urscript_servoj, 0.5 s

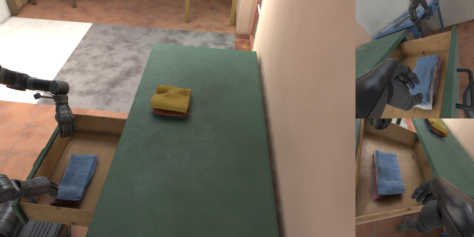R joints 31 47 -31 121 67 -75 -6, 393 -154 842, -7 5 -100, 58 82 0, 43, tips 15 18 125, 21 76 125, 4 75 125, -12 75 122, -27 78 110. L joints -9 44 4 125 82 -68 -31, 316 207 803, -6 -30 -95, -58 79 -21, 18, tips 15 -30 125, 21 -64 125, 4 -61 125, -13 -61 122, -27 -67 109. Torso joints 257. Base. Camera 967 -752 1878, -7 73 -68, 99 12 2
servoj([0.5448, 0.8146, -0.5414, 2.1140, 1.1713, -1.3135, -0.0995]) # right
rq_move(142) # right
set_thumb([0.015, 0.018, 0.125]) # right
set_index([0.021, 0.076, 0.125]) # right
set_middle([0.004, 0.075, 0.125]) # right
set_ring([-0.012, 0.075, 0.122]) # right
set_little([-0.027, 0.078, 0.110]) # right
servoj([-0.1520, 0.7730, 0.0623, 2.1759, 1.4297, -1.1913, -0.5436]) # left
rq_move(207) # left
set_thumb([0.015, -0.030, 0.125]) # left
set_index([0.021, -0.064, 0.125]) # left
set_middle([0.004, -0.061, 0.125]) # left
set_ring([-0.013, -0.061, 0.122]) # left
set_little([-0.027, -0.067, 0.109]) # left
set_torso([0.257])
set_base([0.000, 0.000, 0.0000])

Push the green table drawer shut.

servoj([0.5487, 0.8154, -0.5399, 2.1177, 1.1726, -1.3173, -0.0960]) # right
rq_move(144) # right
set_little([-0.028, 0.077, 0.109]) # right
servoj([-0.5023, 0.6251, 0.3305, 2.2766, 1.5297, -1.0454, -0.6915]) # left
rq_move(252) # left
set_thumb([0.015, -0.039, 0.125]) # left
set_index([0.021, -0.056, 0.125]) # left
set_middle([0.004, -0.052, 0.125]) # left
set_ring([-0.013, -0.052, 0.122]) # left
set_little([-0.027, -0.057, 0.109]) # left
set_torso([0.255])
set_base([0.000, 0.000, -0.0001])
